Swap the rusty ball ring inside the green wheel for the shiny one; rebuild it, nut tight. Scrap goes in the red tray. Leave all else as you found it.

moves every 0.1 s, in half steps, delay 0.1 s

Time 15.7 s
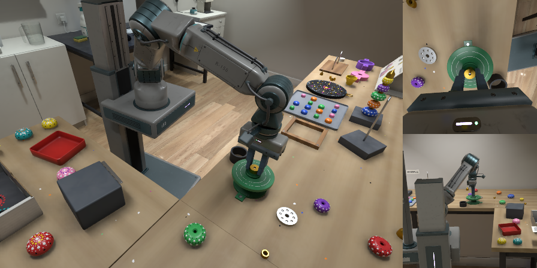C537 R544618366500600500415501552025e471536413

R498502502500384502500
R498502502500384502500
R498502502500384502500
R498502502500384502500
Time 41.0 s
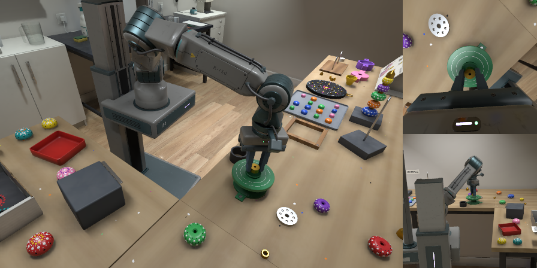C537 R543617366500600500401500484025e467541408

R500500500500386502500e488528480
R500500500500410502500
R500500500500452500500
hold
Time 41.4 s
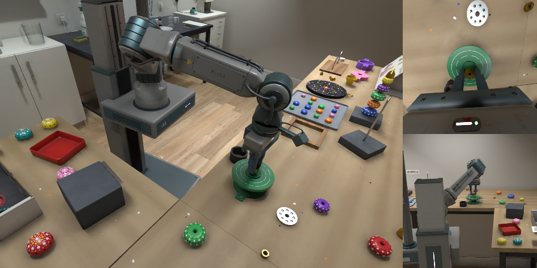C537 R543616366500600500440500420025e465545405

hold
hold
R494478499500504500500
R485460495500508500500
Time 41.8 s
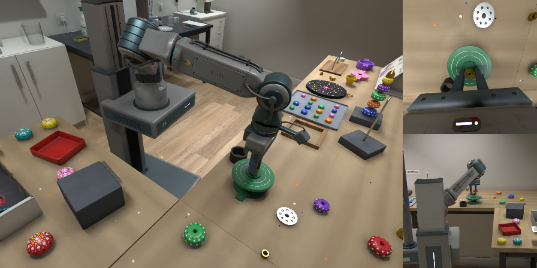C537 R543616366500600500445500417025e465545405

R467464489500520500500
R453484483500532500500
R442496480500540500500
R438498479500540500500
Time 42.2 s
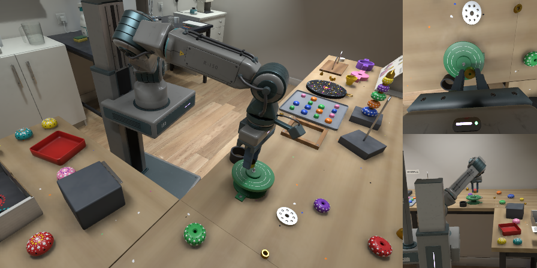C537 R537610364500600500434500425025e461541407

R439502481500540500500
R445506481500540500500
R452512484500540500500e470494504
R456522485500538500500e473500500
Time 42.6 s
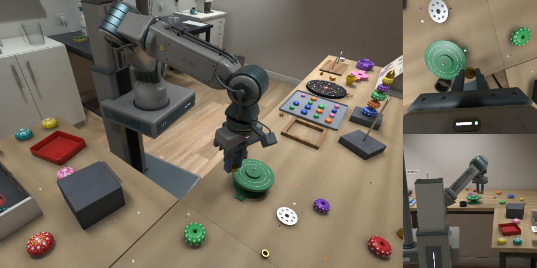C537 R525610360500600500416500446025e453538409

R458546485500528500500
R460568486500518500500
R473584489
R489582494
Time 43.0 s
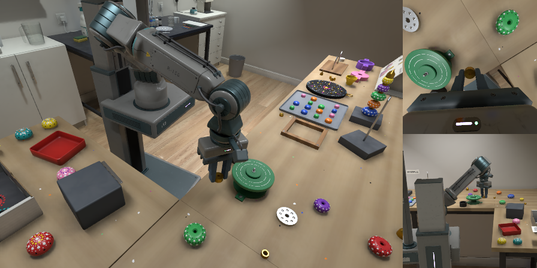C537 R517619357500600500406500465025e448539408

R498560500
R500536502
R500516500
hold
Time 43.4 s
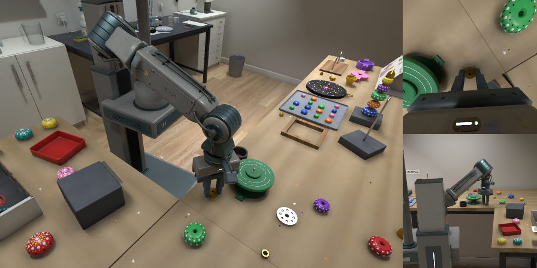C537 R515632356500600500406500466025e447544405

R500504500
hold
R500504500500500500519
hold
hold
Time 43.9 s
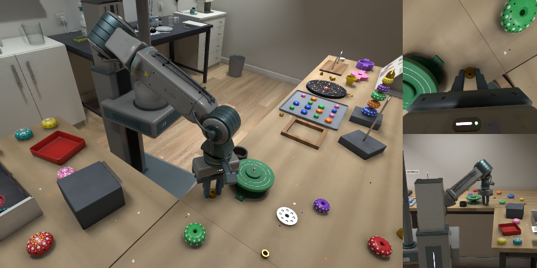C537 R515632356500600500406500466027e447544405

hold
R500496500
R502472500
R504444501e499480513
R514418509e502470520
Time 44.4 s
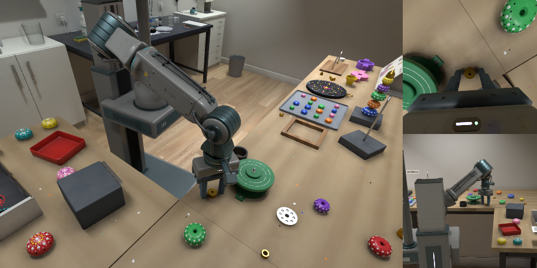C537 R515631356500600500406500466044e447543405

R524410515496502501500e510462527
R534426517481506498500
R540450514464512493500
R541470512453518492500
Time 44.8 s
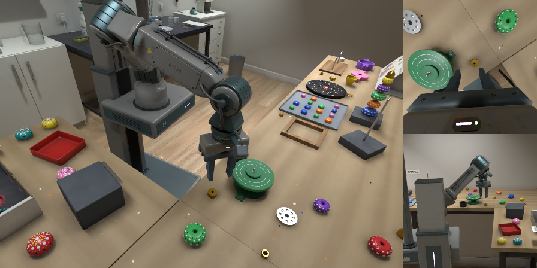C537 R519615358501600495405499468044e449535410

R546478515449520491522
R553484519449518491500
R558486522449518491500
R558488522451518490500
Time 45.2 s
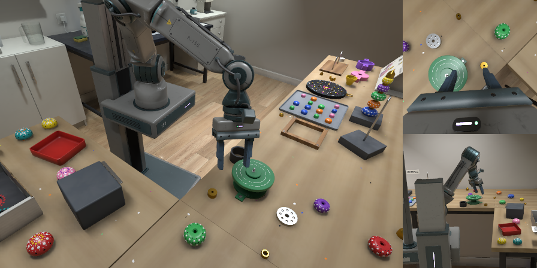C537 R529610362504592461402496481066e455522424

R558488524451518490500e570480542
R550488522457516491500
R538492516468512493500
R520494508483506496500
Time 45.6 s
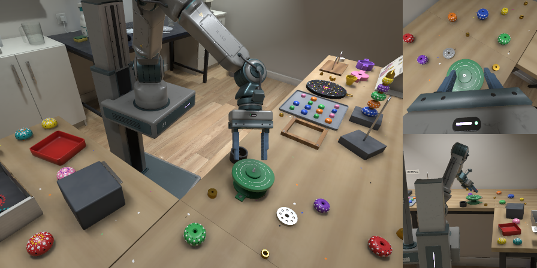C537 R540608367503574433400499494066e469517433

hold
hold
hold
R501520494
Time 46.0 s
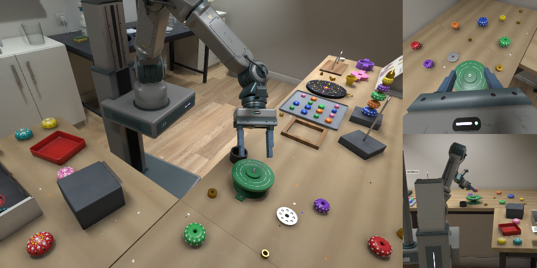C537 R543607368503568427400500497066e472517434

R502540489
R505550485
R505546487
R502536491
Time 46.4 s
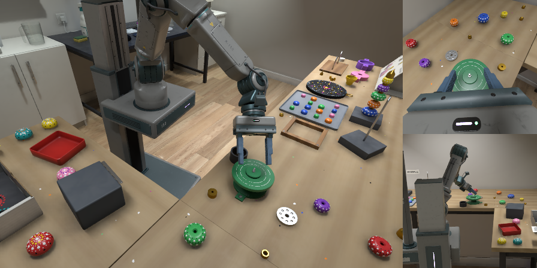C537 R543613366503569427400500497066e474520430

R499526496
R500512500
hold
hold
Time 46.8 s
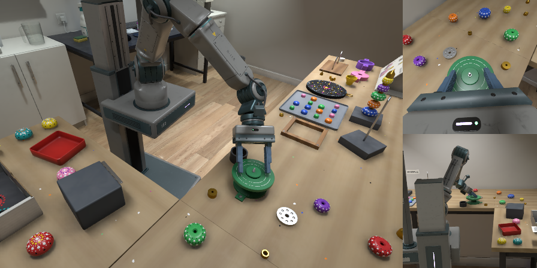C537 R543619365503568427400500497066e476523427

R500502500500502500460
R500502500500502500460
R500502500500500500460
R500502500500500500490
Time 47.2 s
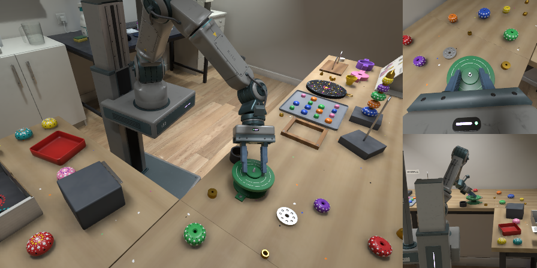C537 R544619365502568427400500497043e477523427

R500502500500500500490
R500502500500500500490
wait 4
R500478500
R500454500e483480518
R509432502500498500500e482476522
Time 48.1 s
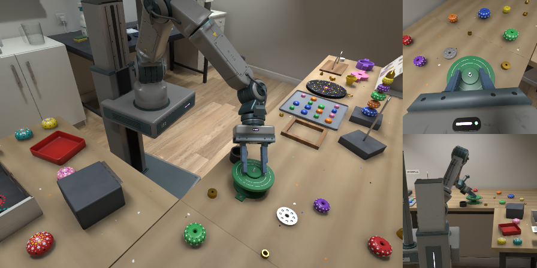C537 R543618365502568427400500497043e476522428

R524432507500496500500
R556454514500492500500
R587478522498486500500
R602496525498482500500
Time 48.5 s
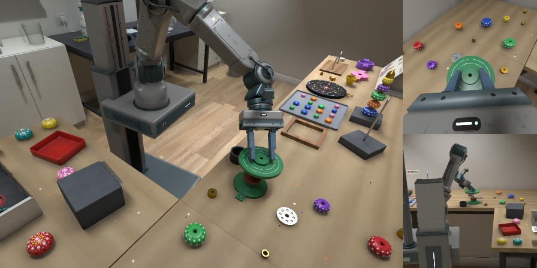C537 R549606366504569427400500494043e475519432

R604502525500482498500
R599516524500482498500e551540479
R591536521500482500500e552548474
R569564516500488500500e552552474
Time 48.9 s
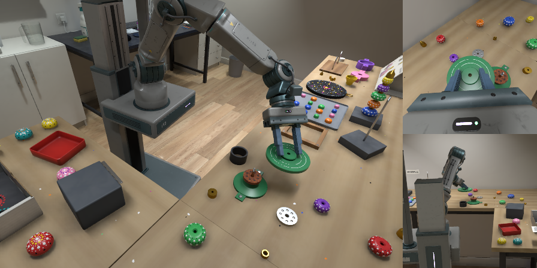C537 R570607371513568428402500482043e485525429

R543580511e548552477
R520580506
R504568501
R498546500
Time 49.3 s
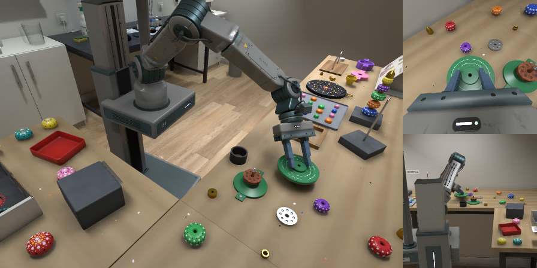C537 R580622374517569429403500477043e495536424

R498528500
hold
R498502500
hold
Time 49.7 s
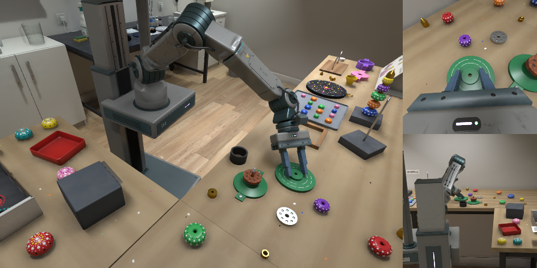C537 R580629374517568429403500477043e497539423

hold
R500502500500500500523
hold
hold
hold
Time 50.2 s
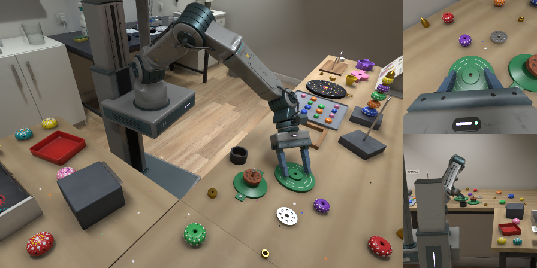C537 R580629374517568429403500477066e497539423

R498486500
R498460500
R489428496e470464513
R474410493500502500500e455450518
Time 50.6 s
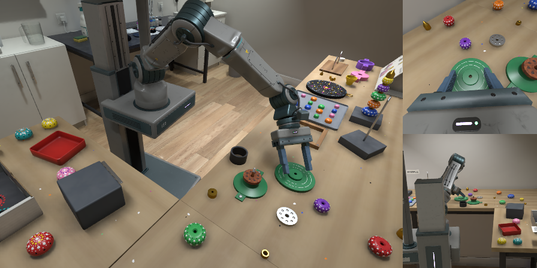C537 R580624374517568429403500477066e496537424

R446416487502506500500e445446520
R419438483502514502500e441448521
R396468475504520501506e440456517
R390488473504520501500e442464515
